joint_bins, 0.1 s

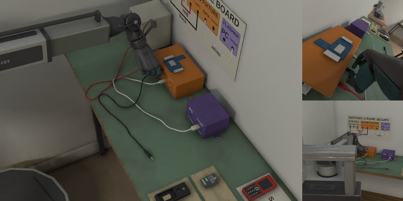R joints 10 81 196 -31 -75 106, 741 -210 893, 23 8 -97, -24 -96 -14, 0, tips 19 36 105, 19 58 104, 7 33 70, -8 29 65, -17 31 57. Torso joints 702. Camera -9 -1044 1994, 44 50 -75, 74 -67 -1

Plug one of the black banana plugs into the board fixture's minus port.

128 129 122 128 127 127 17 128 125 128 127 131 128 128 129 131 128 128 131 128 128 131 128
